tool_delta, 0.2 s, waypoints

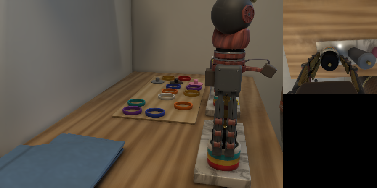R 185 285 612, 1 100 0, 27 0 96, 73. Base. Camera 372, 0 27 96, 100 1 0

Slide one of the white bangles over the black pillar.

R500500500500500499511 B500500500
